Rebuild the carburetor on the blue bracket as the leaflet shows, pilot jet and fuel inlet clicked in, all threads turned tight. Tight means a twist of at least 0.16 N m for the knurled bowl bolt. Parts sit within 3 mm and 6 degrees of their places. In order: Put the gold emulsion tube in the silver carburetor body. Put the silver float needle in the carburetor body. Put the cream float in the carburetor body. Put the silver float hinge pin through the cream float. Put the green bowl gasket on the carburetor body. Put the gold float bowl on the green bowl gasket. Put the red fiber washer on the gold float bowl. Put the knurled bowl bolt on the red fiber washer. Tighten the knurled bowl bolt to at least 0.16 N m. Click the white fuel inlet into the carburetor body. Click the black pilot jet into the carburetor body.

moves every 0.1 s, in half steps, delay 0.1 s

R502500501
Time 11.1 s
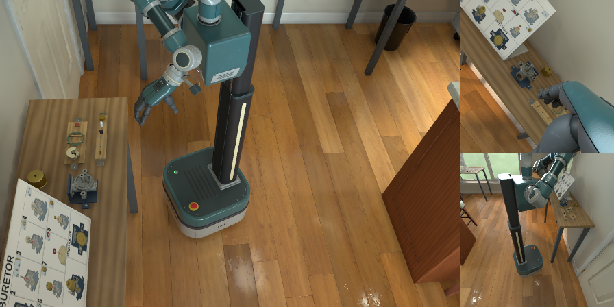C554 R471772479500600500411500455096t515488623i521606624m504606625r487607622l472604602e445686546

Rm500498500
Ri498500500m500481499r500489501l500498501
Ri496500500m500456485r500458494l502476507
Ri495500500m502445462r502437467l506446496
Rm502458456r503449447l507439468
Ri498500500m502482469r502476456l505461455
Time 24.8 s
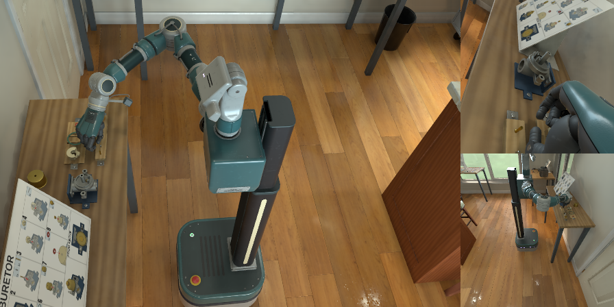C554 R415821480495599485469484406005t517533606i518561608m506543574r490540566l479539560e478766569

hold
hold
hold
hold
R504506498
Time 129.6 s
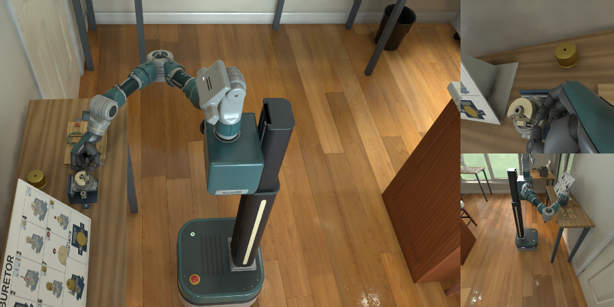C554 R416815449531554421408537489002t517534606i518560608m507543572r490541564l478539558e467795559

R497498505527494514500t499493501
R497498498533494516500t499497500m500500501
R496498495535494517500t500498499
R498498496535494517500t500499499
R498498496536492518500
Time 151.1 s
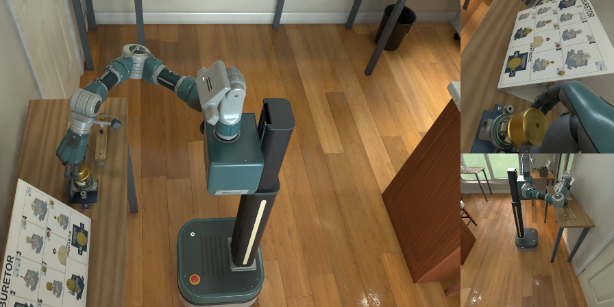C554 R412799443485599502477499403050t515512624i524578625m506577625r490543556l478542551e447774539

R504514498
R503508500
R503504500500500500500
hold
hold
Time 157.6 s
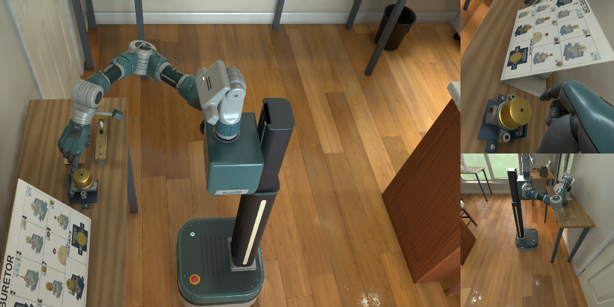C554 R411797451486599501477498403070t515489623i515604624m506543575r490540566l479539560e451774546

R479524568501490496500t500513496
R473530586499488494500t500510491i500491489
R470532594500486493500t501512484i501490485
R468534597500484493500t501510486i501489487
R469534596502484494500t501511490i501490493
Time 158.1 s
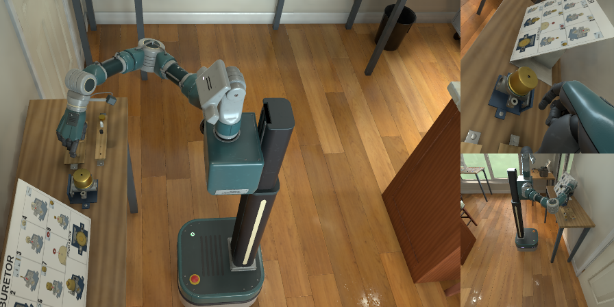C554 R404804472490600500487498401033t516513612i516579611m506543575r490540566l479539560e460780556

R469534596502484494500t501510497i501490499e521508519
R468532597502486494500t500505499i500495500
R467532599502486494500i501496500
R469534596503486492500
R474540585502486494500t500501500i500499500
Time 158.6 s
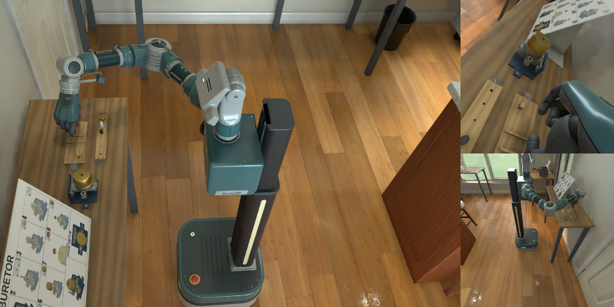C554 R397812495496600499499499400018t517523606i517569608m506543575r490540566l479539560e464782559

R478542570501488496500t501504500
R487546547501492496500t500503499i500496499m500500499l500500499
R493544524t500501500i500499500m499500500l500501500
R499536509503498500500t500502499i500498499l500500499
R500524503t501501501i500502501l500500501
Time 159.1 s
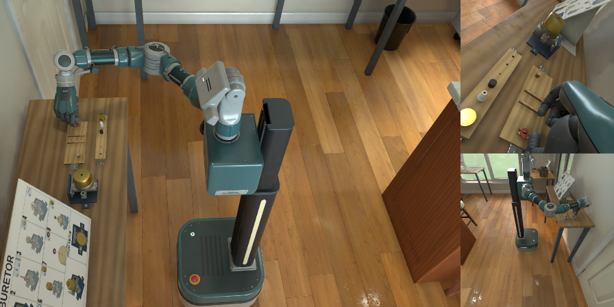C554 R392825511500600499507499400014t517526606i517566607m506543574r490540566l479539559e463786557

R503516500e503502500
R504510498t500500501m501500500e498498499
R502506497
hold
hold
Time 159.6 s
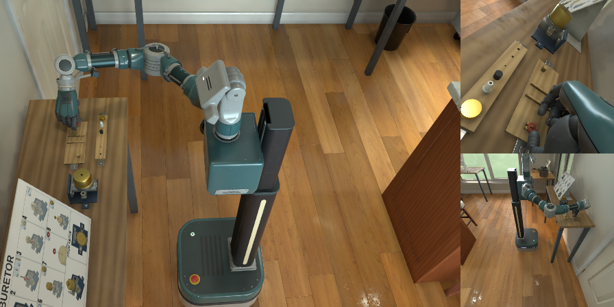C554 R392828512500600500508500400014t517527607i518568608m506543574r490540566l479539560e463787558

hold
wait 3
R500506500500496500500
R500510500500494500500
R500514500
R501512498500498500500
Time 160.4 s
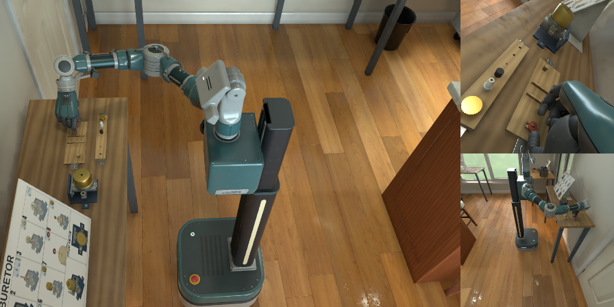C554 R391829512500600500510500400014t517527607i518568608m507543574r490540566l479539560e462787557

R503508500
hold
hold
Rt500503500i500497500
Rt500505500i500495500
Ri500494500
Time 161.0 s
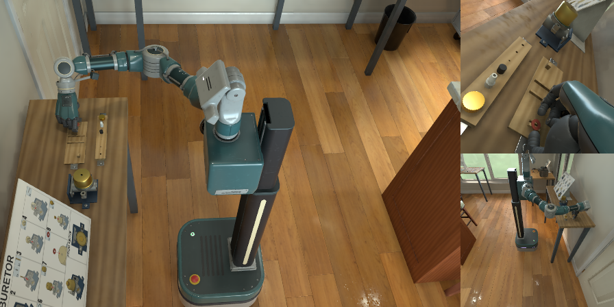C554 R391831512500600500511500401013t517527607i517567608m507543574r490540566l479539560e462788557

Ri500494500
Ri501494500
Rt500501500i501494500
Rt500502500i501494500
Rt500500499i500499499
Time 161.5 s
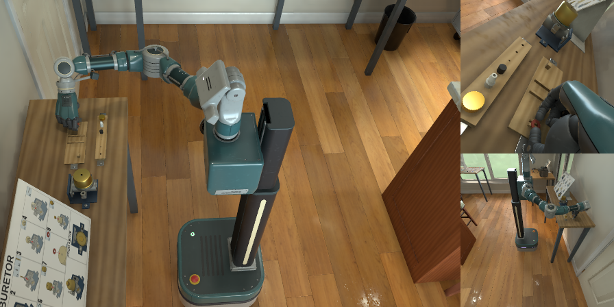C554 R391831512500600500511500401004t517532607i518558609m507543574r490540566l479539560e462788557

Rt500502498i500498498m500500498r500500499l500500498
Rt501502498m500500497r500500497
Rt501503499i501496499m500500497l501500497
Ri501496498m500500497r500500497
Rm500500497r500501498l500501498
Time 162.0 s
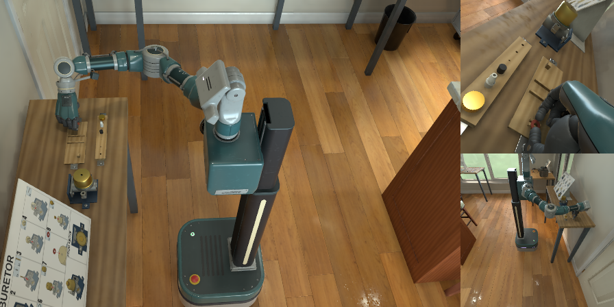C554 R391831512500600500511500401004t518532607i518558609m507543572r490540564l479539558e462788557

Rr500501498l500501498
hold
R502496497
R502486497
R503472495
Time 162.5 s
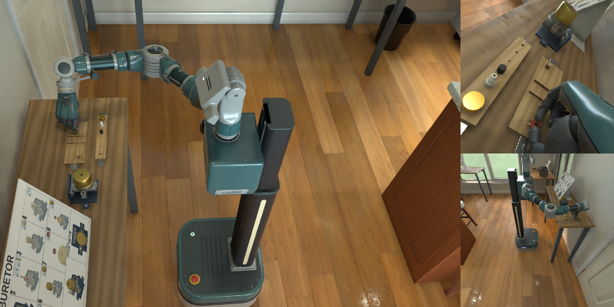C554 R391831512500600500511500401003t518532607i519558609m507543569r490541561l479540555e462788557

R508458479500502500500
R515452454500504500500
R524452424500508500500
R531458404500510500500e498488499
R535462392500512500500e490486493
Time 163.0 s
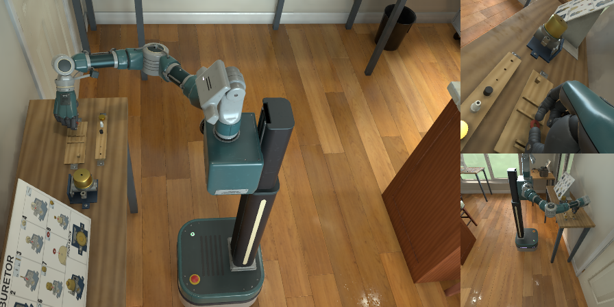C554 R394822504500600500508500400003t518532607i519558609m507543569r490541561l479540555e462785557

R534464389500512500500e485488487
R534464389499512502500e478492479
R534464389499512502500e474490474
R535464392500512500500e470488469
R535464392500512500500e467482464
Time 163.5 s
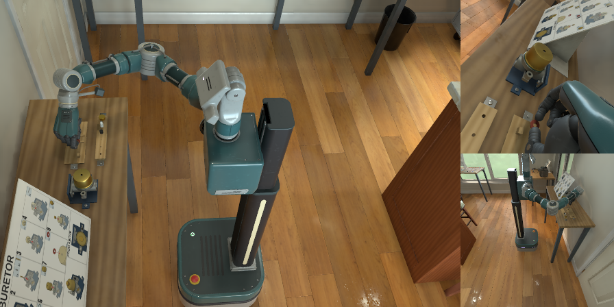C554 R402813476500600500497500400003t518532607i519558609m507543569r490541561l479540555e458782553

R533466391500512500500
R533470394499512502500
R530482409499510502500
R524492428
R515500452500504500500
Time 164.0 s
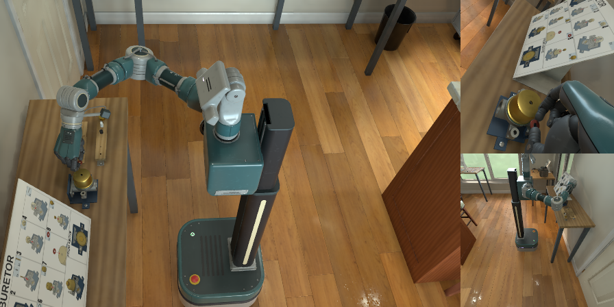C554 R409805450499600500487500401003t518532607i519558609m507543569r490541561l479540555e449778542

R510504468500504500500
R507506483
R506508492
R502508497
hold
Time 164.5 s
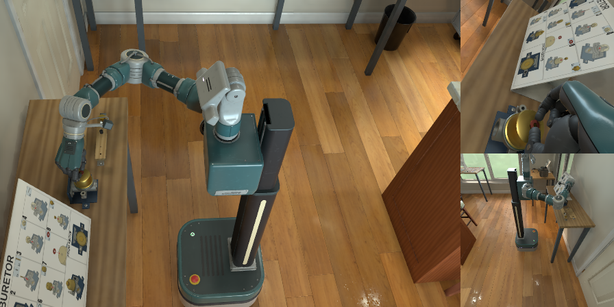C554 R412807442500600500485500401003t518532607i519558609m507543569r490541561l479540555e446778537

R501502498
hold
hold
Rt499503498
hold
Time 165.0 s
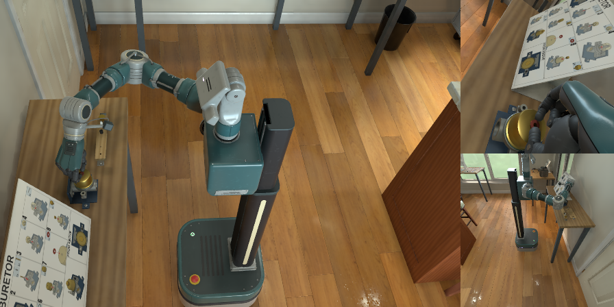C554 R411807442500600500485500401003t518532607i519558609m507543569r490541561l479540555e446778537

hold
R502502497
R502506497
hold
R502502497
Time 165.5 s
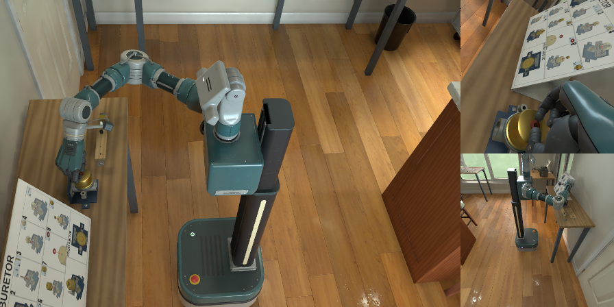C554 R411808442500600500485500401003t517532607i519558609m507543569r490541561l479540555e446779537

hold
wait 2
Rt500501499i500498499
Rt501500500i500499500
Rt500499500i500501500
Rt500498500i500502500
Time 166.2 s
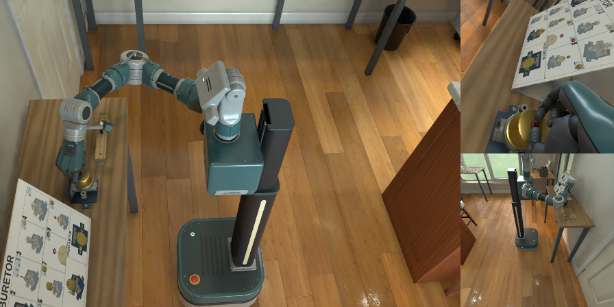C554 R411808442500600500485500401003t517532607i518558609m507543569r490541561l479540555e446779537

Rt500497500i500503500
Rt500497500i499506500m500500502r500500502l500500502
Rt500499499i499505499m500500504
Rm500500504
Ri500501499m499500503r500500502l500500502
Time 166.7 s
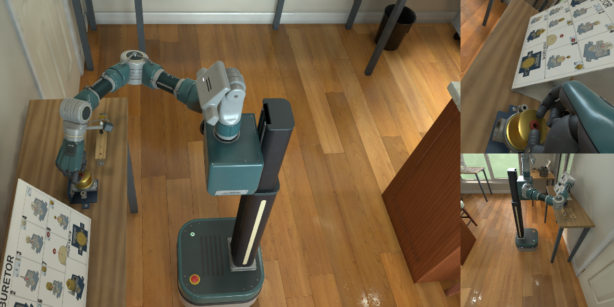C554 R411808442500600500485500401009t517529607i518564608m507543571r490541563l479540557e446779537

hold
R503496500m500500501r500500502
R503488500r500500502l500499501
R503476507
R503468520e508482516
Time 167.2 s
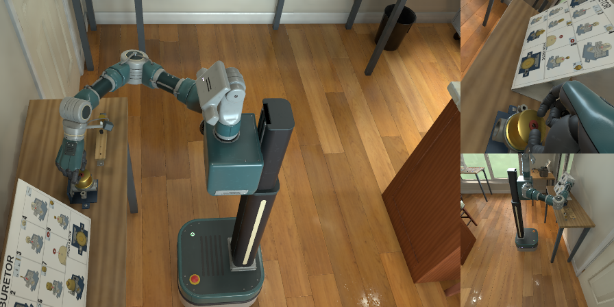C554 R411807442500600500485500401009t517529606i518565608m506543574r490541566l478540559e446778537

R506466536
R508472547m500500501
R508482545
R505488531
R504494515
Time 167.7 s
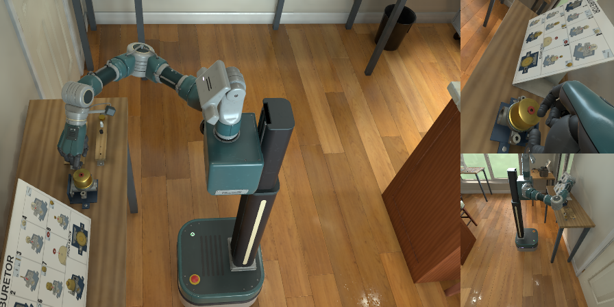C554 R413800452499600500485500401009t517529606i518565608m507543574r490541566l478539559e450775544

hold
R503498500
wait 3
Rt500500501i500501502
Rt501494509i499509511m499501511
Rt501481517i500525518m498511532
Rt501467516i503535514m499539547
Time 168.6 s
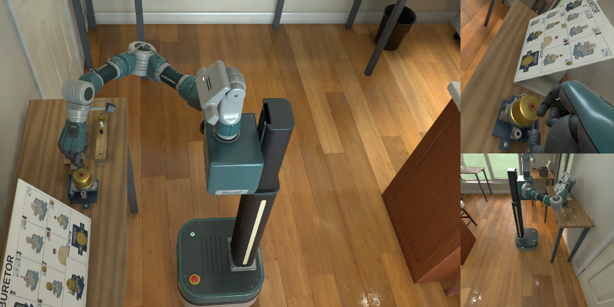C554 R413800454500600500485500401012t518528609i517567612m506543577r490541566l478539559e451775545

Rt500468509i506529505m501559538
Rt498477501i506515499m502545518
Rt497489498i504505499m501526502
Rm500511499
hold
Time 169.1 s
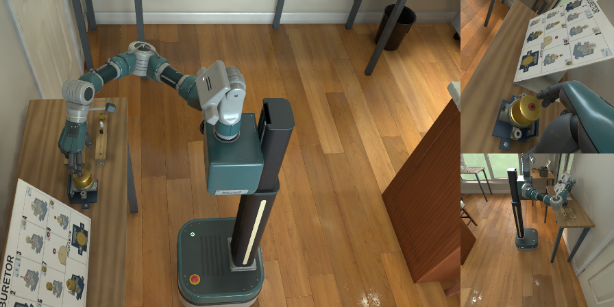C554 R413800454500600500485500401096t516489623i523605625m506601626r490541566l478539559e451775545

hold
R501500508500504500500t499505501i500492501m500492500
R504502522500508500500t499511501i500487501m500488500
R504508547500516500500t500514501i500486500m500488500
R504512567500524500500t500513500i500489500m500488500
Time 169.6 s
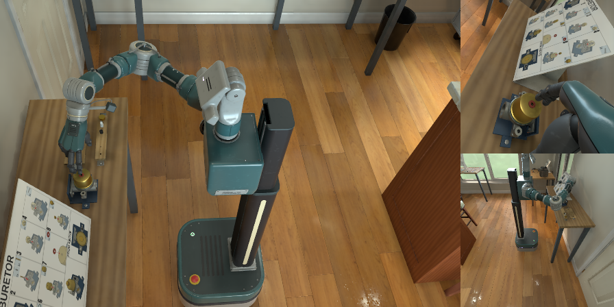C554 R413800456500600500482500402090t515493624i524597626m506599625r490541566l478539559e452775547

R502514587500530500500t500512500i500488500m500488500e563502567
R504516598500534500500t500513500i500487500m500488500e576500573
R503516603499536502500t500513500i500488500m500488500
R505518604500536500500t500511500i500495500m500489500
R503516603500536500500t500508500i500495500m500495500
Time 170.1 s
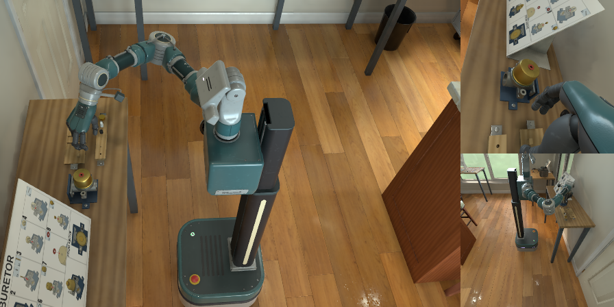C554 R413804478499600499457499410050t515514624i524577625m506580625r490541566l478539559e469776563

R502516604500536500500t500502500m500496500
R502518604500534500500t500498500i500499500m500499500
R503518603500534500500t500505499i500497499m500495499r500500499
R504520598500534500500t500502500i500499500m500499500r499500500
R504522588500532500500t500505499i500497499m500498499
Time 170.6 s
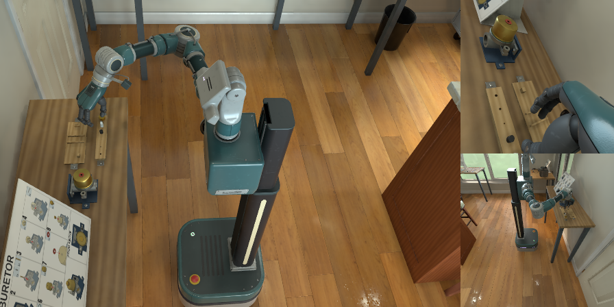C554 R414808505499600499432498427038t515519624i524573625m506573625r490541566l478539559e490777575

R503536566500524500500t500499500i500501500m500501500
R501544540502514501500
R501542516
R502530504
R504516498500500500500
